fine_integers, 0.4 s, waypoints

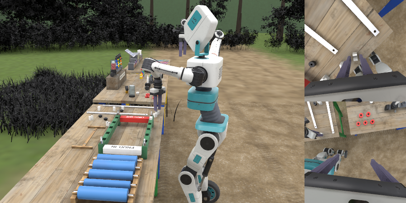R 310 -403 427, 0 0 -100, 0 -100 0, 128. L 389 -14 46, 0 0 -100, -40 -92 0, 34. Base. Camera -284 1879 721, 34 -89 -29, -93 -36 1
30994,-40292,42705,-31409,-9,2,12800,38938,-1416,4611,-30757,6358,67,3414,0,0,0

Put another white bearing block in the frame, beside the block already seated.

30992,-40286,42710,-31411,-10,10,12800,39010,-1435,3200,-30754,6377,53,3414,0,1,-2
